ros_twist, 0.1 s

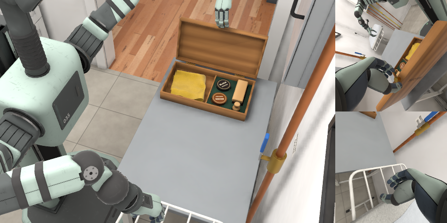R 459 -232 174, -18 -10 -98, 86 47 -21, 30, tips 13 18 105, 17 61 106, 3 61 105, -11 61 102. L 469 509 242, 19 0 -98, 0 100 0, 32, tips 13 -17 104, 17 -61 105, 3 -62 105, -11 -62 103. Base. Camera 632 -554 1049, -20 59 -78, 94 34 1

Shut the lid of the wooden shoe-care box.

right_twist: {linear: {x: 0.000, y: 0.000, z: 0.000}, angular: {x: 0.00, y: 0.00, z: 0.00}}
right_gripper: {position: 0.031}
right_thumb: {thumb_x: 0.000, thumb_y: 0.000, thumb_z: 0.000}
right_index: {index_x: 0.000, index_y: 0.000, index_z: 0.000}
right_middle: {middle_x: 0.000, middle_y: 0.000, middle_z: 0.000}
right_ring: {ring_x: 0.000, ring_y: 0.000, ring_z: 0.000}
left_twist: {linear: {x: 0.004, y: 0.007, z: -0.040}, angular: {x: 0.00, y: 0.00, z: 0.00}}
left_gripper: {position: 0.027}
left_thumb: {thumb_x: 0.002, thumb_y: -0.045, thumb_z: -0.003}
left_index: {index_x: 0.000, index_y: 0.014, index_z: -0.002}
left_middle: {middle_x: 0.000, middle_y: 0.010, middle_z: -0.002}
left_ring: {ring_x: 0.000, ring_y: 0.000, ring_z: 0.000}
cmd_vel: {linear: {x: 0.000, y: 0.000}, angular: {z: 0.00}}
